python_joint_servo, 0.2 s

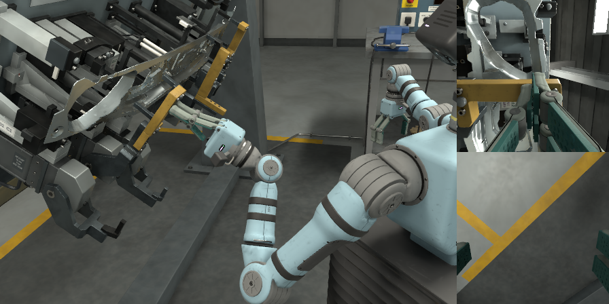R joints 68 22 46 9 -115 -16, 521 -387 752, 0 0 -100, 0 100 0, 120. L joints 16 35 138 -57 -65 -42, 389 436 1067, 51 64 58, -41 -41 82, 0. Torso joints 114. Camera -425 730 1373, 81 -41 -43, -47 -88 -5
right.servo_j([1.185, 0.376, 0.808, 0.154, -2.012, -0.284])
right.gripper.move(0.120)
left.servo_j([0.282, 0.606, 2.409, -0.987, -1.139, -0.737])
left.gripper.move(0.000)
torso.move(0.114)

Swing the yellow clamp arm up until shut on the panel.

right.servo_j([1.184, 0.376, 0.806, 0.154, -2.011, -0.284])
left.servo_j([0.367, 0.656, 2.346, -0.934, -1.132, -0.726])
